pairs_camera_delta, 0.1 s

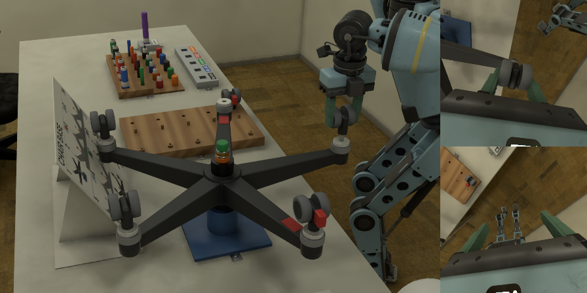R 229 -626 1715, 0 86 52, 25 -50 83, 110. L 275 -62 1246, 0 85 53, 96 -15 24, 51. Base. Camera 803, 0 -86 -52

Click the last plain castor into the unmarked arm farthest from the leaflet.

L: position x=+0 y=+4 z=+3 grip=-13 | base forward=+0 left=+0 turn_left=+0.0
